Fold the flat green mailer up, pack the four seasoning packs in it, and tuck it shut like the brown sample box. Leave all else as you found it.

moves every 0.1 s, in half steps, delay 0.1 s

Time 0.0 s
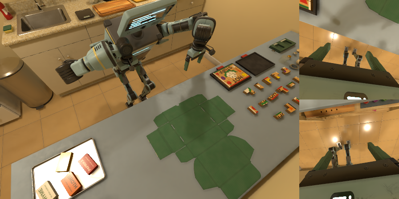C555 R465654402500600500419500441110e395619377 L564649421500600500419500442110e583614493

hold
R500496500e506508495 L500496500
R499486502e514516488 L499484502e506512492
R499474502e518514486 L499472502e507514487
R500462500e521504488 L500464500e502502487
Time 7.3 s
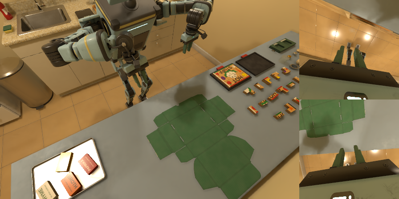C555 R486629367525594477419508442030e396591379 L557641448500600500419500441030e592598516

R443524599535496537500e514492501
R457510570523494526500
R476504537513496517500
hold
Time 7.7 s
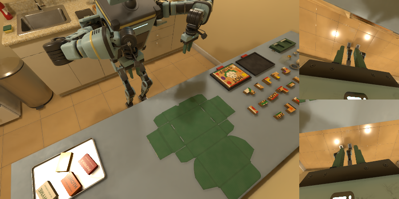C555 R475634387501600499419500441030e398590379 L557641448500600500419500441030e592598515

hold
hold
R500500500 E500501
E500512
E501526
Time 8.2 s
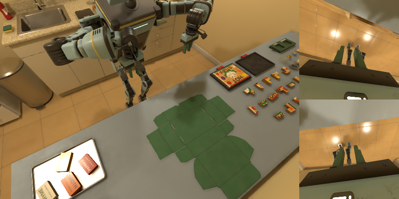C555 R474634387499600500420499441030e399590379 L557641448500600500419500441030e592598515

E501531
E501523
hold
hold
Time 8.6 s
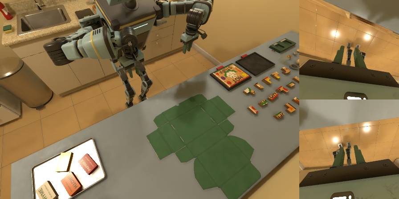C555 R474634387500600500420499441030e399590379 L557641448500600500419500441030e592598515

hold
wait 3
B502500500
B509500498
B521500494
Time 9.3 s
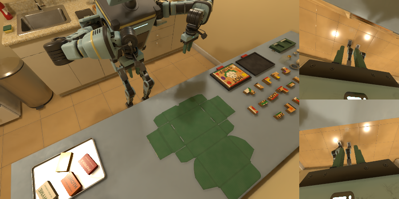C555 R475634387500600500420499441030e399590378 L557641448500600500419500441030e592598515

B534501491
B546501489
B555501487
B561500485
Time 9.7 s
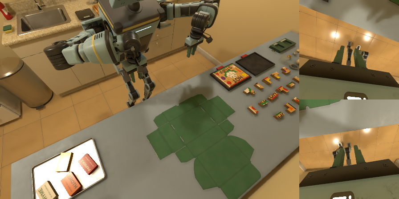C555 R480634376500600499418499443030e404590369 L564641434500600500418500443030e600598501

B562500484
B561501484
B556501485
B549500487
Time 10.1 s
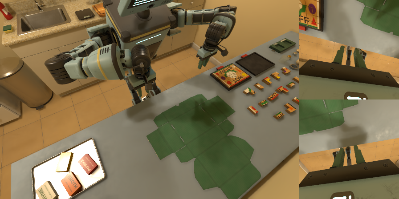C555 R489634352500600500416500447030e413590349 L576641407500600500415500447030e616598472

B541500490
B529501493
B516501496
hold
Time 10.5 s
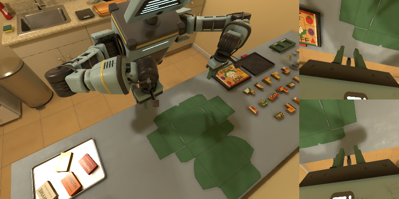C555 R495634335500600500414500449030e419590336 L584642387500600501414500450030e626598452

hold
hold
hold
hold
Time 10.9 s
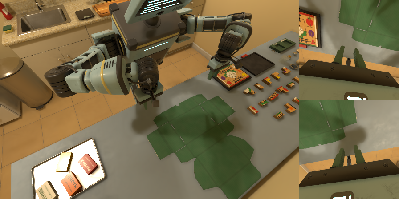C555 R495633336500600500414500449030e419590335 L584641387500600500413500450030e626598451

hold
hold
R517514475 L491510472
R535528447500500500496 L486524441500500500510
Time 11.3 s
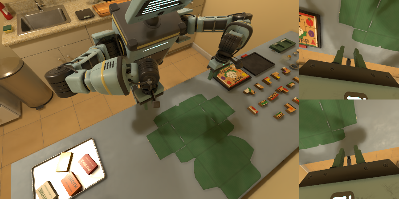C555 R496634335500600500414499449030e419590335 L584641387500600500413500450030e626598451

R545538429 L480532422
R548540424500500500495 L479532416500500500521
R548540424e557518489 L477534415
R550540425498500499495e562514492 L477532415498500499512
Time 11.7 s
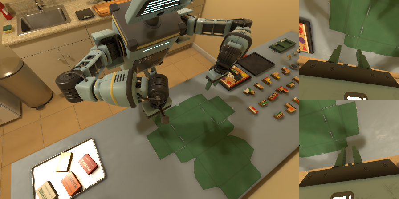C555 R505641321499600501414500449021e429594332 L580647372500600501413500450053e621600437

R551540423e566516494 L478534414
R549540422498500499496 L480536415498500499513
R552540422 L480542419
R550542425498500499488 L481548429498500499511e451520449
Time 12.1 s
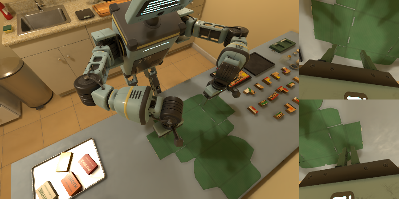C555 R516649305500600501414500450012e443598331 L575655353500600501413500450079e611604421

R543542433 L490552457e470522469
R538544441 L497548485e492522493
R528550459 L499538497
R516556479 L501518498
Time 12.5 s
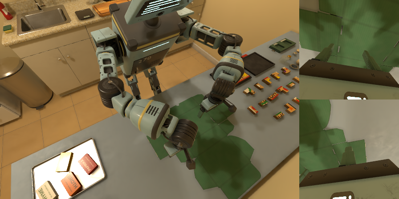C555 R526659290500600501414501450000e462605333 L572666343500600501414500450090e603609414

R505548491 L500510500
R500524496
R501508498
hold
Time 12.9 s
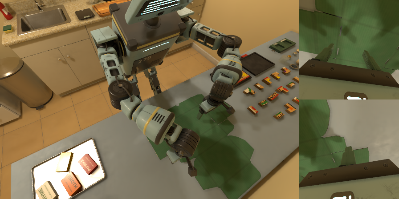C555 R528668287500600500414500450000e467610335 L572668343500600500414500450090e603610414

hold
hold
R498504499 L500502500
R494528499 L498522503500502500500
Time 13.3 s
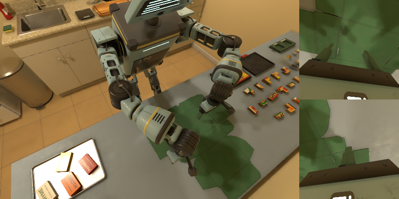C555 R528669287500600500414500450000e467611335 L572668343500600500414500450090e603610414

R491554499499502502500 L496540507500504500500
R494552499 L497540505
R498534499 L502530501
R500516500 L502524501
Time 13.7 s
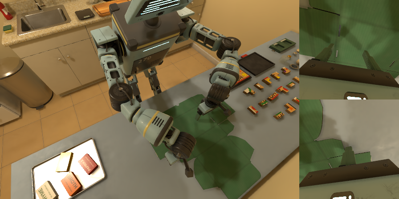C555 R527677287500600500413500450000e466615334 L572675344500600500413500451090e604614414

L500520500
L500512500
L500508500
hold
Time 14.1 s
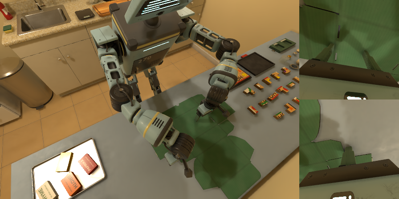C555 R527679287500600500413500450000e467616335 L572678344500600499413500451090e604616414

hold
R500506500
R500510500
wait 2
R505508503 L500516500
R512506507500502500500e511496502 L500522500
R518504508
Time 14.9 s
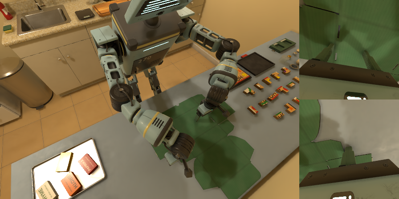C555 R527679287500600499413499451000e467616335 L572678344500600499413499451089e604616414

R520504509
R513502505 L500524500
hold
hold
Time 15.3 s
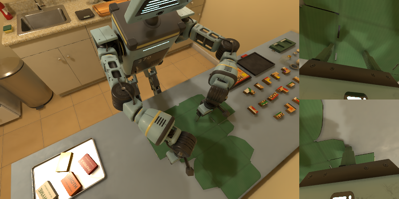C555 R528679288499600499413499451000e468615335 L572678344500600499413499451089e604616414

R510494503
R510486503
R512478503502500497500
R516474505506500494500
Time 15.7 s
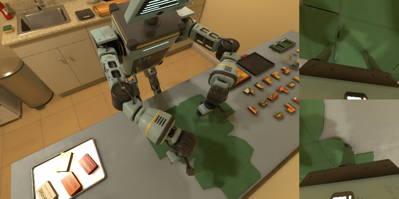C555 R528677288499600499413499451000e468615335 L572678344500600499413499451089e604616414

R521472508510500483500
R525474512515500474500
R529478514519500467500
R530484515520498465500
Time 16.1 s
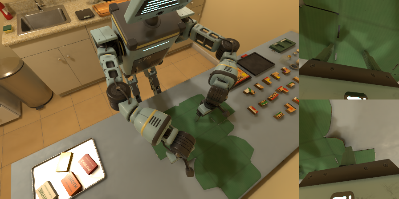C555 R531671289512599506413513453000e465613334 L572678344500600499413499451089e604616414

R534488517520498465500
R541490521520498465500
R549486524516500472500e496508500
R561482531510500483500
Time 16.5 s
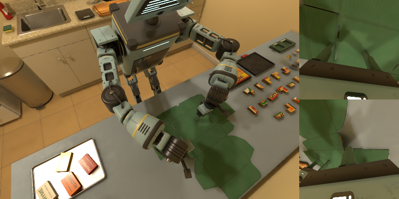C555 R538667293536591520420541456000e460617333 L572678344500600499413499451089e604616414

R569498533499500502500
R569516533490500517500
R557534529485500526500
R544542521483500529500
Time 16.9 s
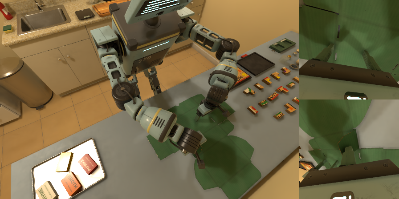C555 R552668301531593518419536454000e470616336 L572678344500600499413499451089e604616414

R528544512485500526500
R518540506488500521500
R506528501493502512500
hold
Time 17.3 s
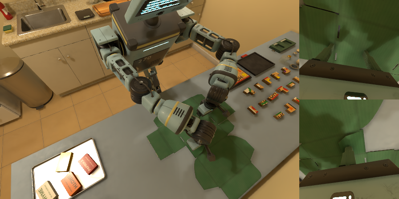C555 R557677304514599508414516452000e486617345 L572678344500600499413499451089e604616414

hold
R492478507502498501500
R482454520501498503500
R469454530497500505500e429456459
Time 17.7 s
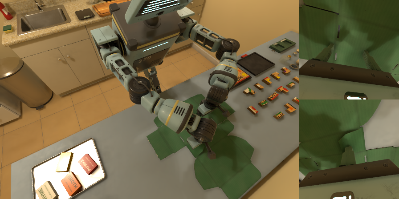C555 R556673306513599507414515452000e485616344 L572678344500600499413499451089e604616414

R457472542497500510500
R443486543497500510500
R426498540498500508500
R413506535500500504500e404486470
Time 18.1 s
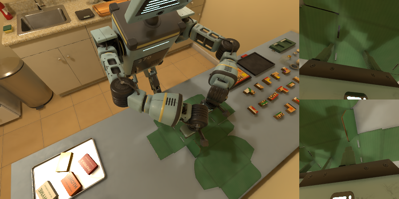C555 R544667315507600503413508451000e469608336 L572678344500600499413499451089e604616414

R409512533500500504500e402486478
R410510531500500504500
R410510531500498504500
R409510533500500504500
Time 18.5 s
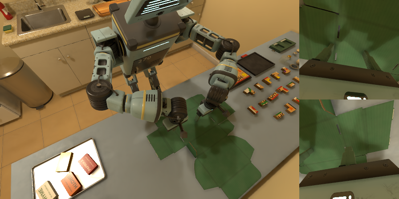C555 R524669323504600501413504451000e448606330 L572678344500600499413499451089e604616414

R409512533499500506500
R417520528e428496505
R434538522500500504500e444508505
R459546515e468518503
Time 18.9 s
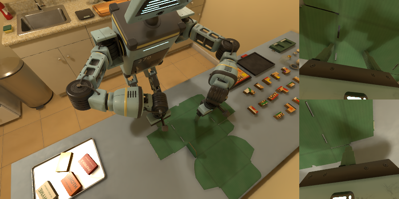C555 R505672330501600500413501451000e430605330 L572678344500600499413499451089e604616414

R483542506
R497528498
hold
hold
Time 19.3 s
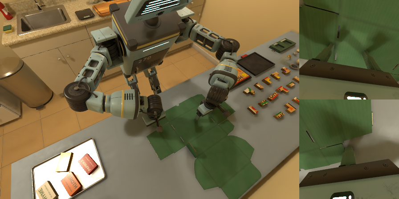C555 R501679332500600500413500451000e426608331 L572678344500600499413499451089e604616414

R503508502
R506506506500498500500
R508504509
R510504510502496501500
R509504505
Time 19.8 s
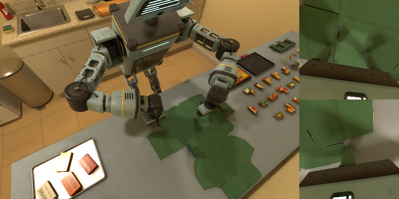C555 R502679333500600499413500451000e426608331 L572678344500600499413499451089e604616414

hold
hold
R509496505
R509488505
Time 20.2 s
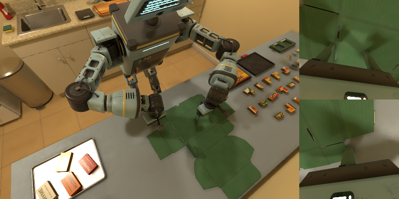C555 R502679333499600499414499450000e427608331 L572678344500600499413499451089e604616414

R511478504502500497500
R515472506504500493500
R521470508510500483500
R525474510516498472500
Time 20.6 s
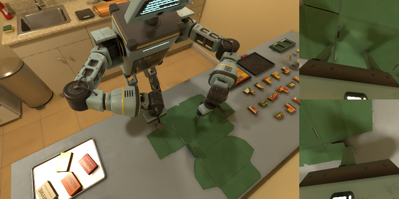C555 R503674334501600501413502450000e426607331 L572678344500600499413499452089e604616414

R528480512519498467500
R530484513520500465500e463514509
R532486512521500464500e464516510
R539486516520500465500
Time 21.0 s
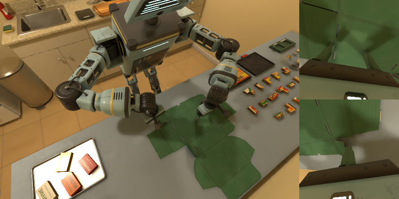C555 R506669336524596514417528452000e418609332 L572678344500600499413499451088e604616414

R555488525516500472500
R567488532510500483500
R570498536500500500500
R567516536491500516500e593484482
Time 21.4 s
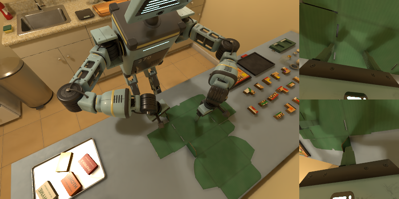C555 R518666342539589523423545455000e418612332 L572678344500600499413499451088e604616414

R556532530485500526500e606476488
R543542522483500529500
R529544514484500528500
R515542506488500521500
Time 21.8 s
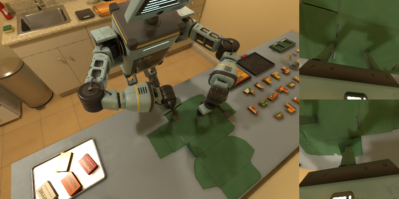C555 R529673349521597512416524451000e440608330 L572678344500600499413499451088e604616414

R507526500494500510500
hold
hold
R512476484499502502500 L505494512
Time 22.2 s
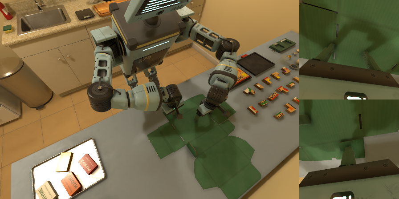C555 R530677349514599508415516450000e448609330 L572678344500600499413499451088e604616414

R521450468498502503500 L511470525502500501495
R525450457495492504500 L524464551e543472541
R521470455493478505512e531478506 L536480578500500500476
R518486464494470503500 L540492590
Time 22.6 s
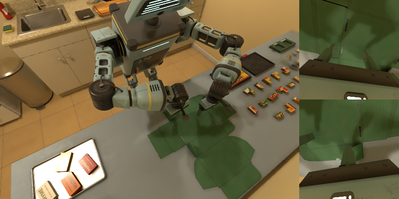C555 R534669342511599506416512446000e451605331 L576673352500600499412500452077e609613419

R514496476496464500515 L543494589502502501468
R508504482496462500500 L541494588
R506504485495462497508 L540498587500502500467
R506502490495464497500 L533516575
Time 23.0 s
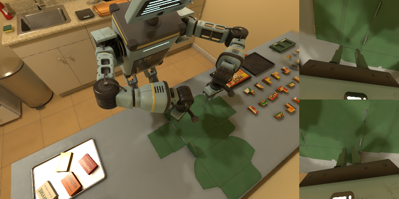C555 R537668337509600504434509425022e455604332 L585672372500600499412499452031e622612437

R506504490497464498508 L524536558503500499476
R506504490497462498500 L513540530e510510527
R506504490498462496508 L504534509
R506504490498464496500 L500518500500500500500
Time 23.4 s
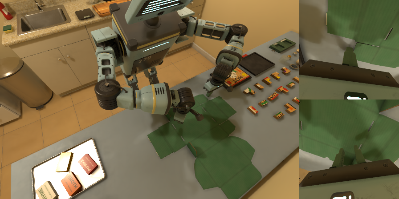C555 R538668335510599504458508410038e456606332 L590678382500600500412500453000e627614449

R506506490498464496508
R506504490495462497500e504502500
R505504487495462497508e504500500
R506504490497464498500e506502501
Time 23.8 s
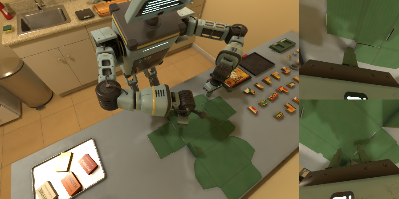C555 R539669332511599505485506401053e456607332 L590679382500600499412500453000e627614449

R506504490498464496508e504504500
R506504490498462496500
R506504490497462498508
R507504488497464498500
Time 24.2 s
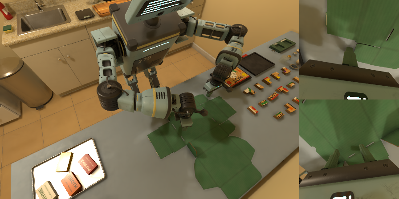C555 R541670330512599506514504401069e457608332 L590679382500600499412500453000e627614449

R507508488497464498509
R506512490496462495500
R506514490496464495509
R505530491498478499500
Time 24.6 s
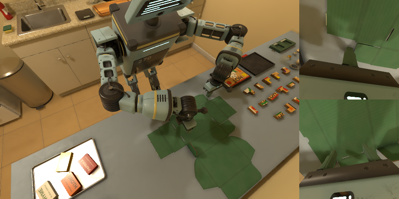C555 R542671328513599507542501409087e458610332 L590679382500600499412500453000e627614449

R503544495500490500500e508516502
R501544498500496500500
R500534500
R500524500
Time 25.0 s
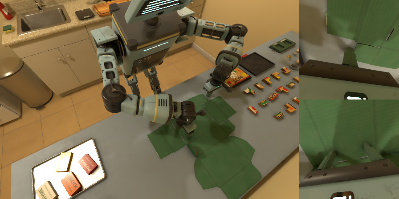C555 R543678327513599507549500413089e460614332 L590679382500600499412500453000e627614449

hold
hold
L493508496
L489506491502498501500
L484504488
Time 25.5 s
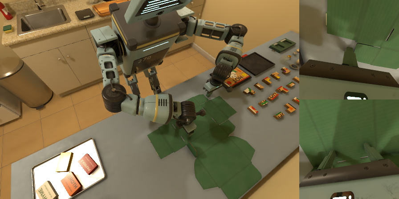C555 R543678327512599507549500413089e460614332 L590679382501600499412500452000e627614449

L483504486499498502500
hold
hold
L492496491499500502500
